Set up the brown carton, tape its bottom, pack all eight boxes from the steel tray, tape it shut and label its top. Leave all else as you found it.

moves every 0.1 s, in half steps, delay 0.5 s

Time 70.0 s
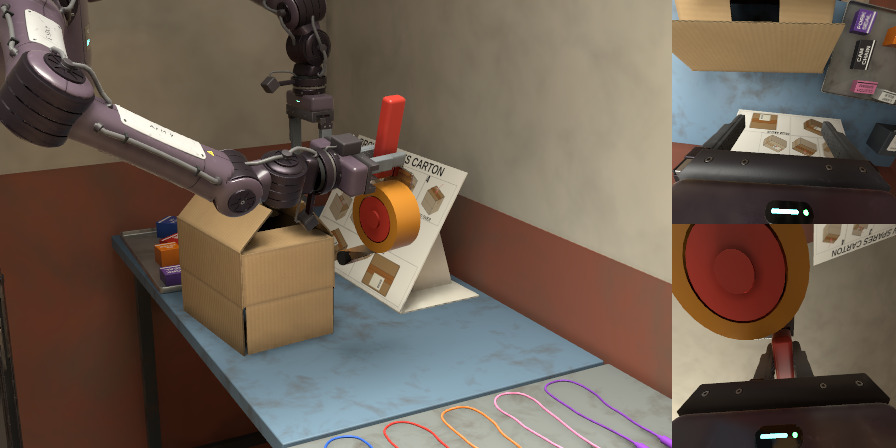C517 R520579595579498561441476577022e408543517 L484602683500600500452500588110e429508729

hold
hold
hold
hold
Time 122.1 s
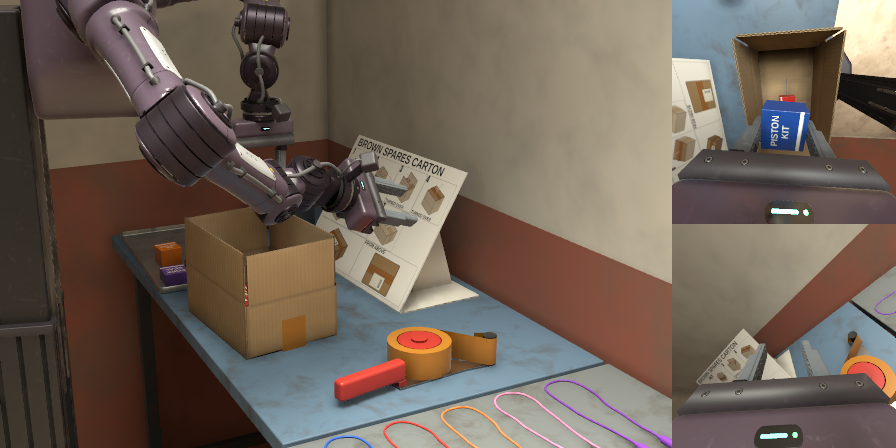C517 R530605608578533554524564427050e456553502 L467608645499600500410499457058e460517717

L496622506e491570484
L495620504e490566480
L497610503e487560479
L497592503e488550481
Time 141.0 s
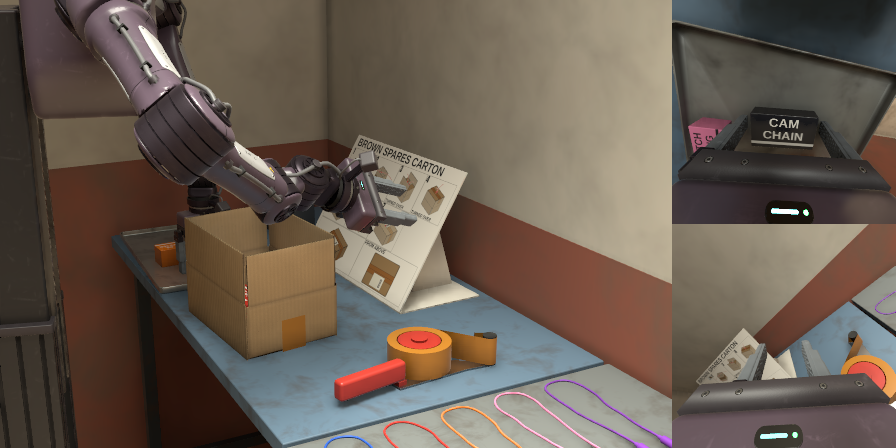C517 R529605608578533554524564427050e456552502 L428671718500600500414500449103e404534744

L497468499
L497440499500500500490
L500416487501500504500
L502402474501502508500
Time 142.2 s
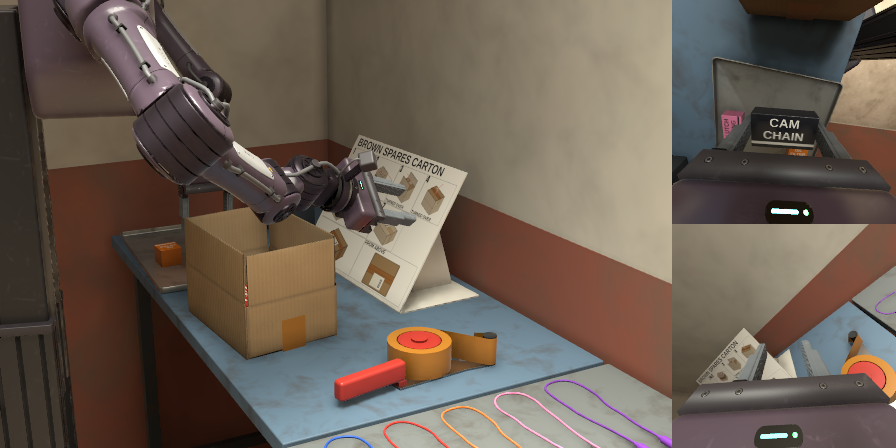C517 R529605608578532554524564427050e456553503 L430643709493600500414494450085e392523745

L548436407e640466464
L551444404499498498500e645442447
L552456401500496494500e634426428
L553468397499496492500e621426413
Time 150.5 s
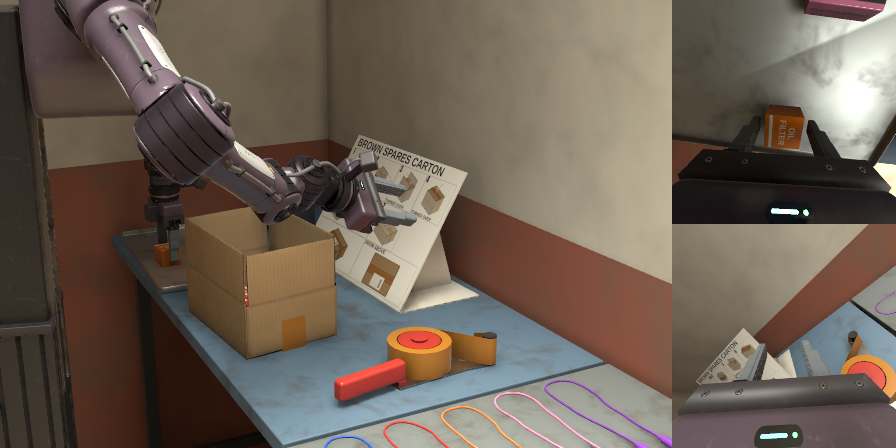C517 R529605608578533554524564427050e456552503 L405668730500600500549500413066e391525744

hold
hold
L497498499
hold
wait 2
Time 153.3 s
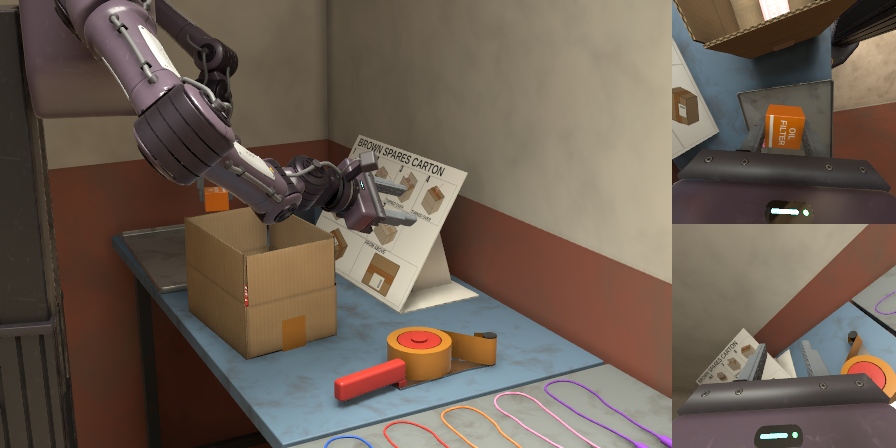C517 R529605608578533554524564427050e456552503 L438628703500600500401500490047e389519744

L520466452500592500500
L515468447500590500500
L511470444500590500500e580496487
L508474441500592500500e591470483
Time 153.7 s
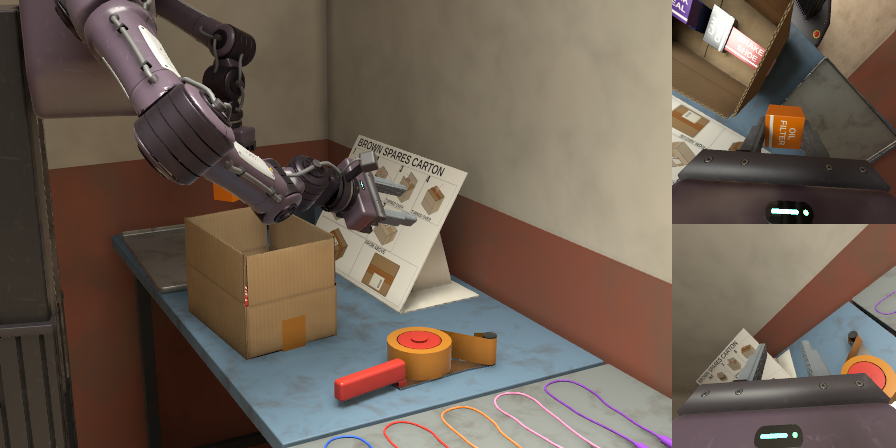C517 R529605608578533554524564427050e456552503 L446620694500600500418500557047e399525745

L506478441502592499500e598454477
L503490442502590499500e592468466
L500504441500590500500e581490464
L497532451498584501500e562514463
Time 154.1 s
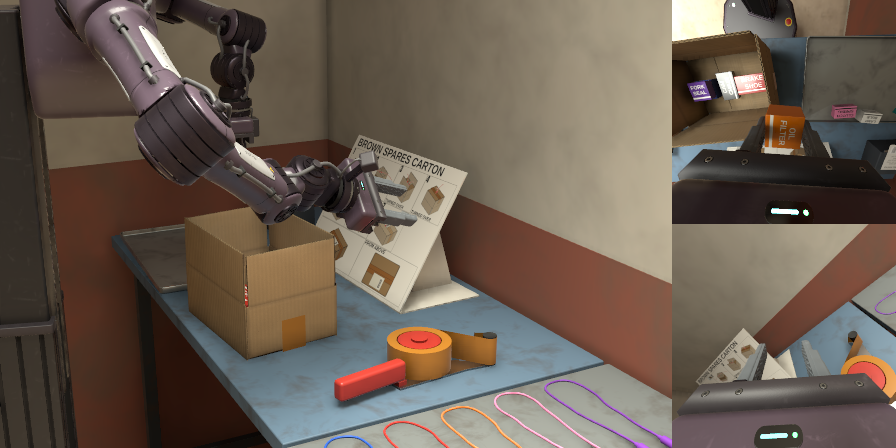C517 R529605608578533554524564427050e456553502 L451613684500600500475500597047e413528744

L495566466498572501500
L495594483500548500500
L496612495499520498500
L497618499
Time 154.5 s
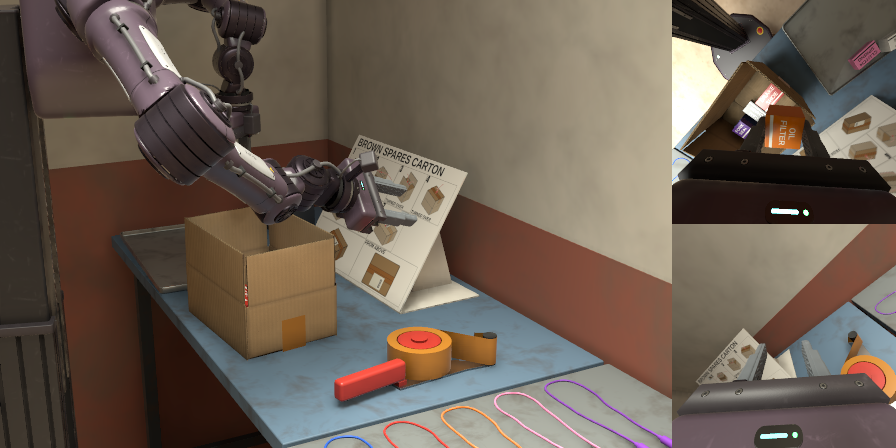C517 R529605608578533554524564427050e456552503 L453608671501600501545499590047e433521738

L496616501e499554484
L497604503
L499586503
L499566503
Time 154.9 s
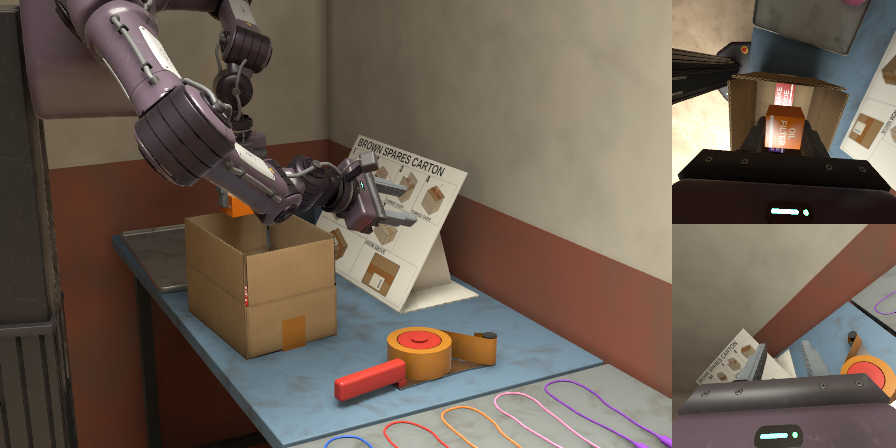C517 R529605608578533554524564427050e456552502 L452622663500600501584500554047e444528731

L498548501
L498530501
hold
hold
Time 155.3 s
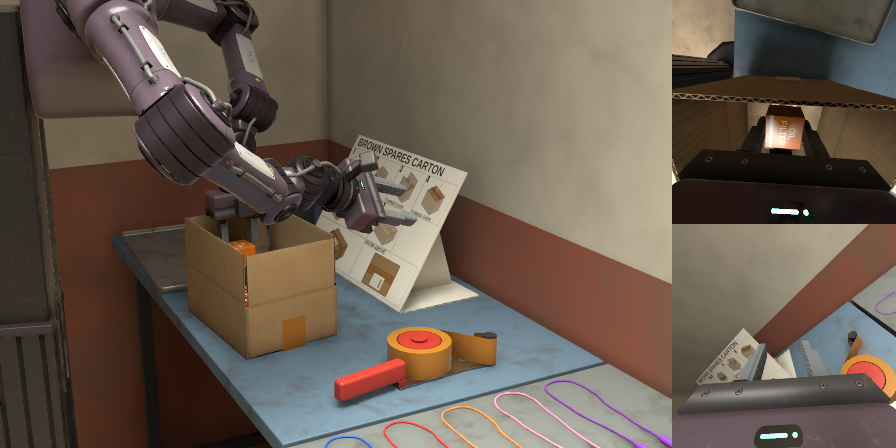C517 R529605608578533554524564427050e456552502 L452647662500600500585500552047e444541727

L498498501
hold
hold
hold
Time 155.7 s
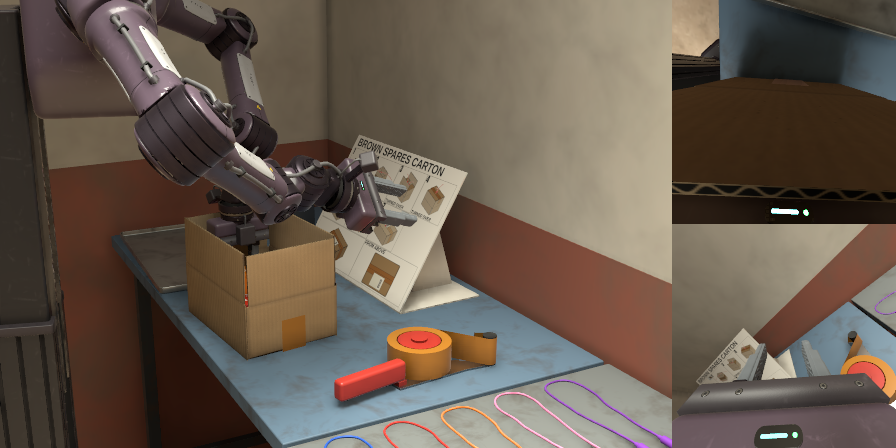C517 R529605608578533554524564427050e456552502 L452659663500600500585500553047e444546725

hold
L499500503
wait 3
L497498499500500500540
L497498499500500500540
L497498499500500500540
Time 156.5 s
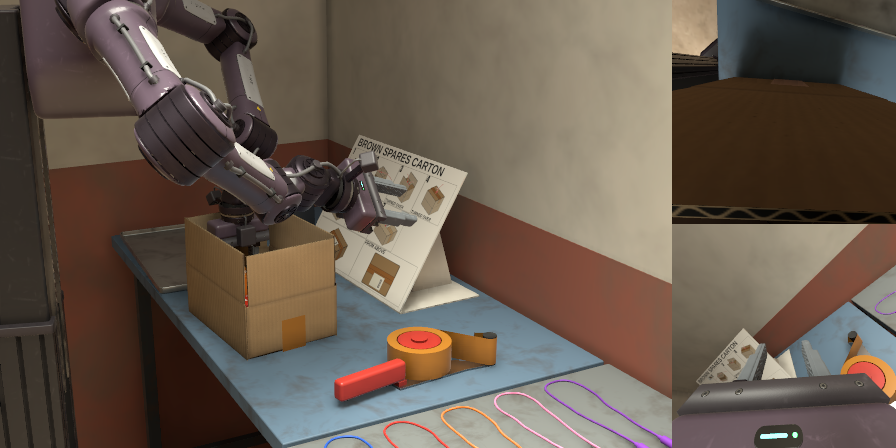C517 R529605608578533554524564427050e456552502 L452659663500600500585500553047e444546725

L498500501500500500540
L498500501500500500540
L498500501500500500535
hold
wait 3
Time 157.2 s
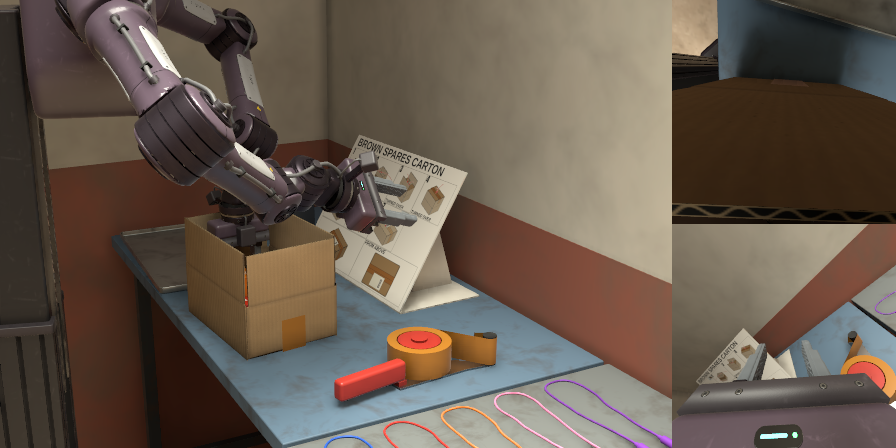C517 R529605608578533554524564427050e456552502 L452659663500600500585500553063e444546725

L498482501
L496454501
L498426501
L497402499
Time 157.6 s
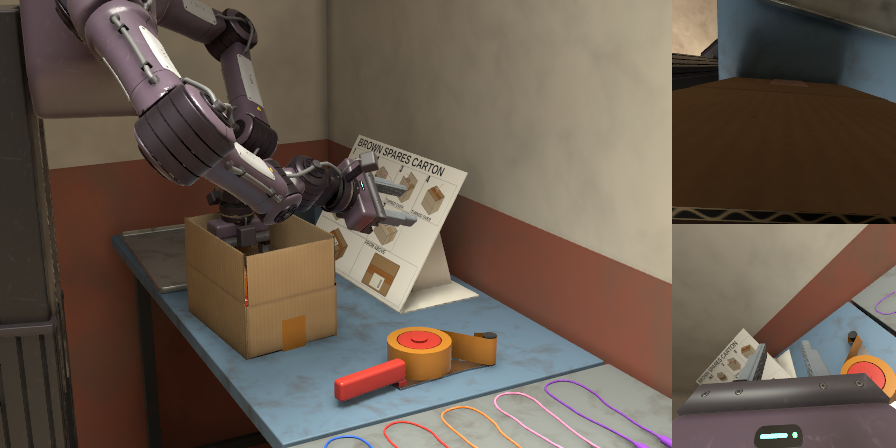C517 R529605608578533554524564427050e456552502 L452659663500600500585500553091e444546725

L497388499e504444518
L498386501
L495388510501496502500
L493392523501488502500
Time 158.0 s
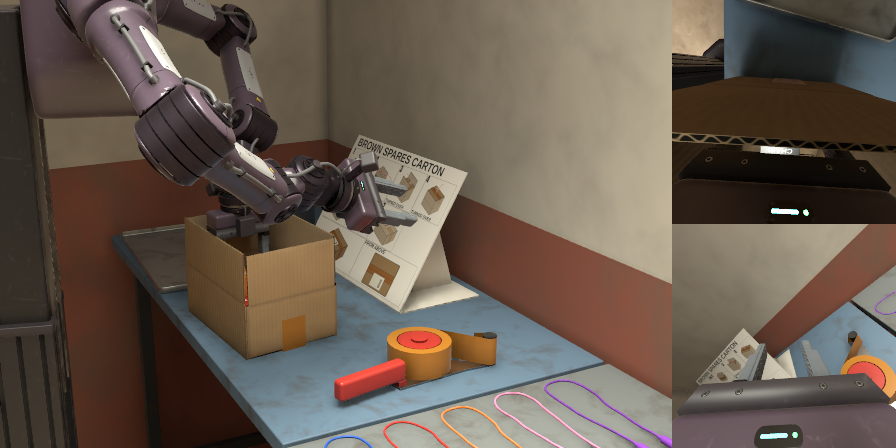C517 R529605608578533554524564427050e456552502 L452652663500600500585500553091e444544726

L489424550499474503500e443434539
L483474585497460505500e394454555
L481514605497452505500e361490553
L478538610499450503500e362508534
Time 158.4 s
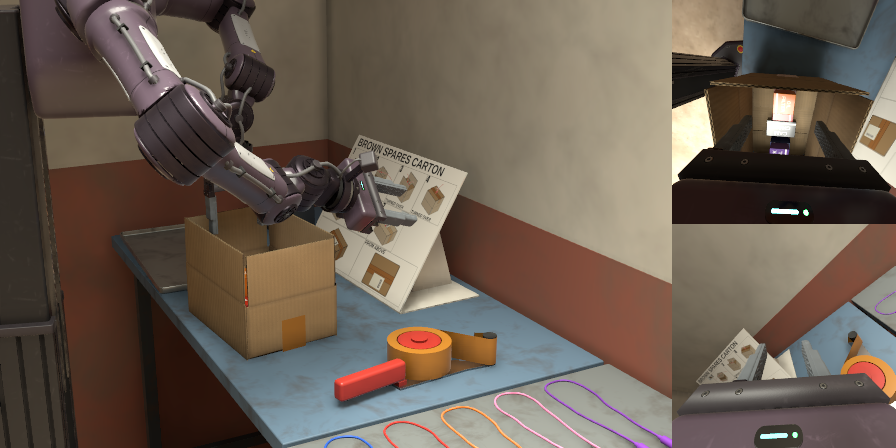C517 R529605608578532554524564427050e456552502 L452628663501600499585500553091e443533731

L480550607501448502500
L484556602501446502500
L487558599503446501500
L487560597503442501500
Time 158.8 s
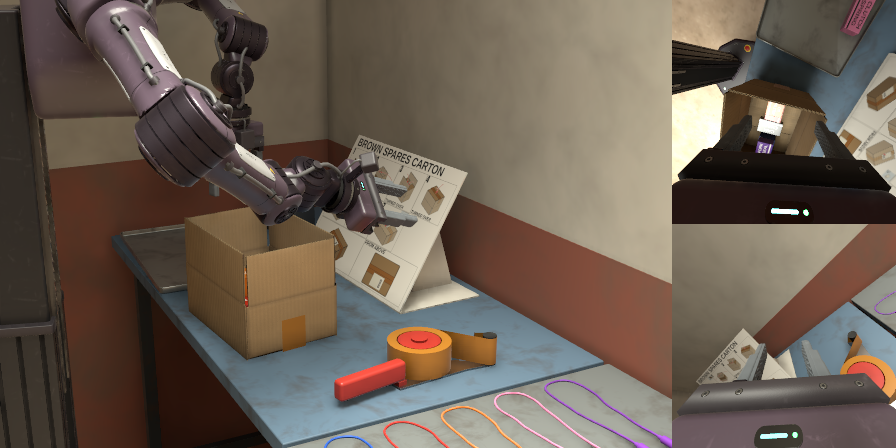C517 R529605608578532554524564427050e456552502 L450616677498600498570503571091e428521740

L488562594503438501500
L488564594504436499500
L488566594504436499500
L489566590504436499500
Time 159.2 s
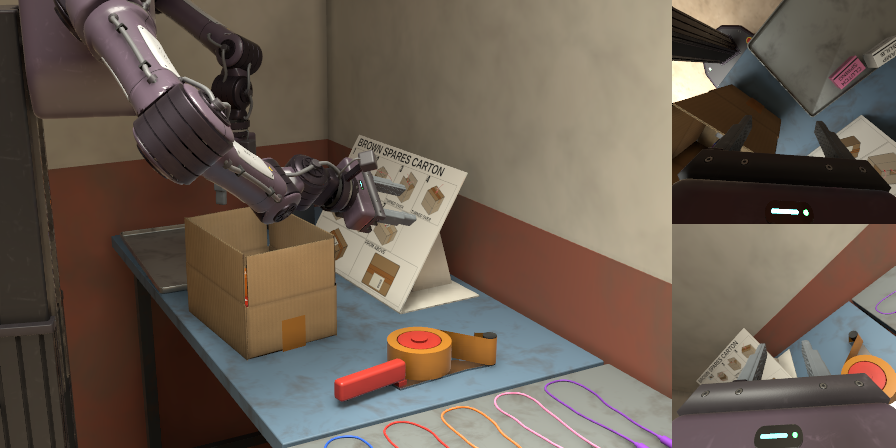C517 R529605608578533554524564427050e456553502 L446628700498600497536504593091e401522745

L493558578505446496500
L495544556503462497500
L494526533501478497500
L497508511
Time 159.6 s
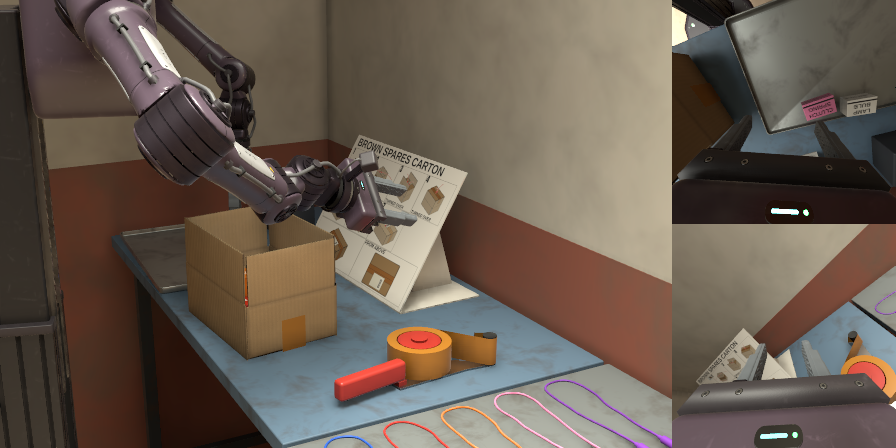C517 R529605608578533554524564427050e456553502 L444642722498600498488502599091e394522745

hold
L499498498
hold
L499510498502500499492
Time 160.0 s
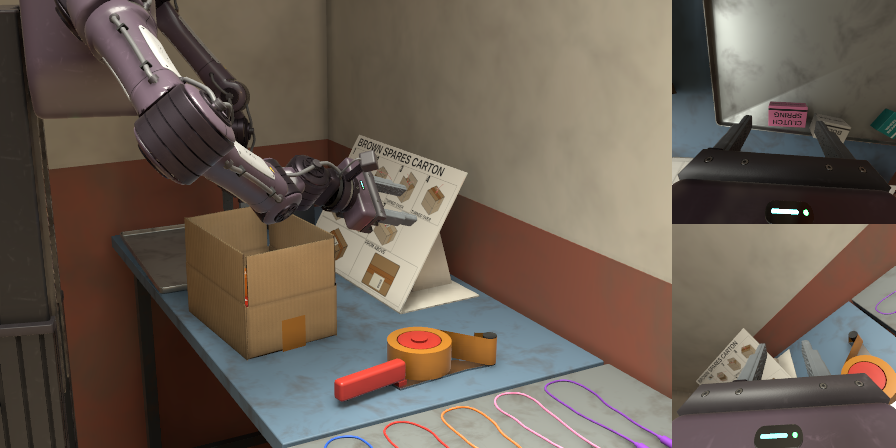C517 R529605608578533554524564427050e456552502 L443654737500600499454501589091e397525745

L500532500
L499546503
L499546503500498500500
L497542499
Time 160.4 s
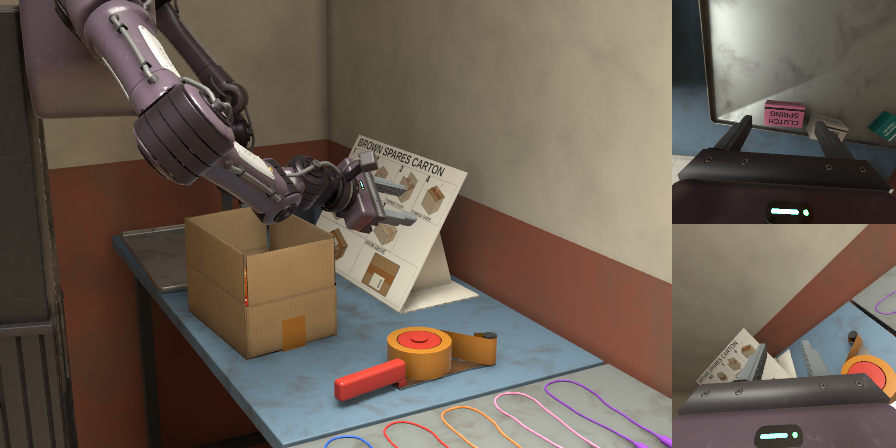C517 R529605608578533554524564427050e456552502 L443655738500600500452501588091e398525745

L499538496500500500500
L499526498
hold
hold
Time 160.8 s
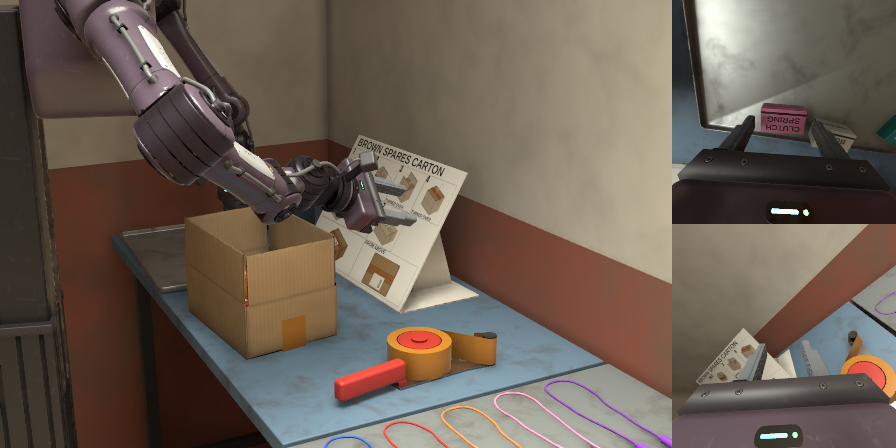C517 R529605608578533554524564427050e456553502 L443663739500600500452500588083e403528745

hold
hold
hold
L499498496
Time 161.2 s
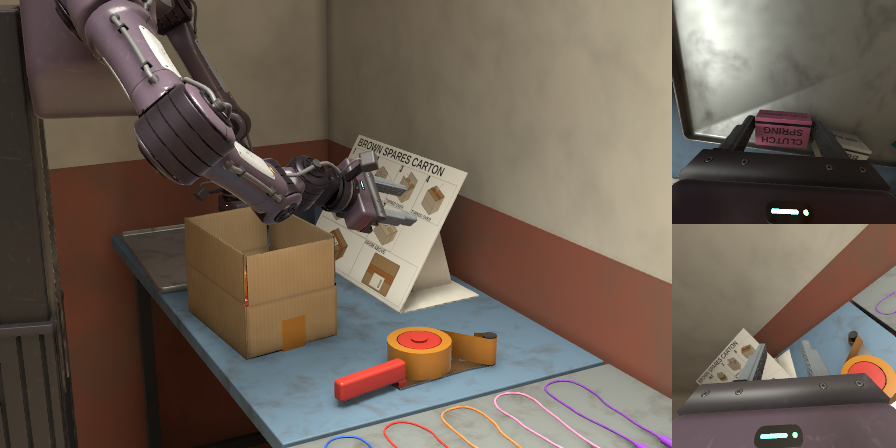C517 R529605608578533554524564427050e456552502 L443670739500600500452500588083e409533743

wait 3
L497498499500500500483
hold
hold
L499498498
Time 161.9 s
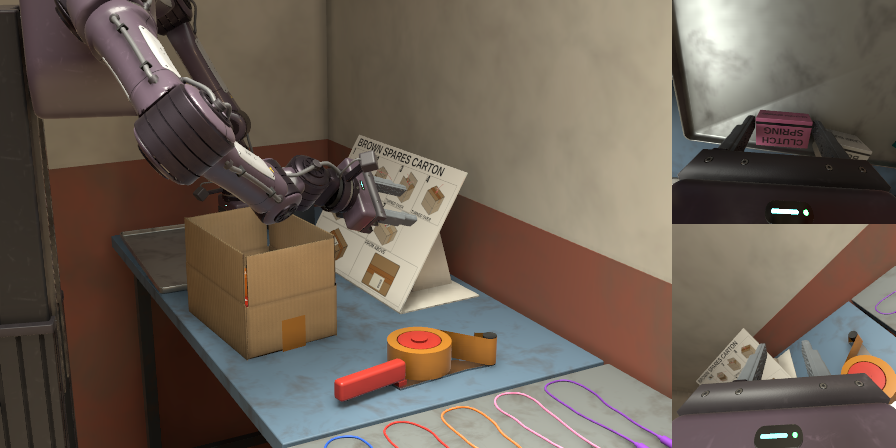C517 R529605608578533554524564427050e456553502 L443670739500600500452500588083e409533743

hold
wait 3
L499480498
L499450498500500500490
L500422494500494500500
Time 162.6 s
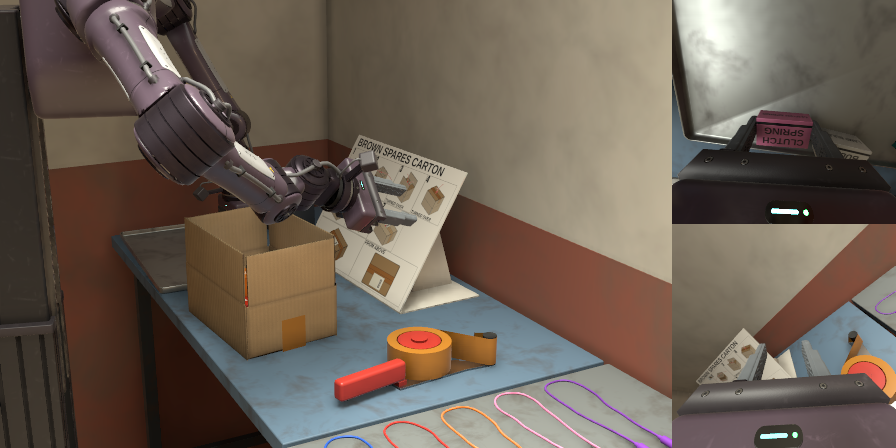C517 R529605608578533554524564427050e456553502 L443670739500600500452500588071e409533743

L501402483498484501500
L509394462497472503500
L519400435496462506500
L528410416496456506500
L530420404496452506500
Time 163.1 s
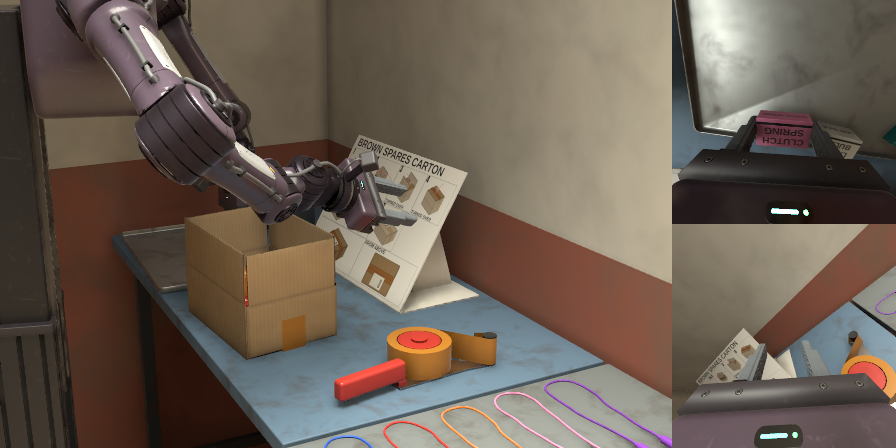C517 R530605608578533554524564427050e456553502 L443663739500600500451500587071e405530744

L531426400497448505500
L530430396497446505500
L527436393498446507500
L526438391500446506500e584504499
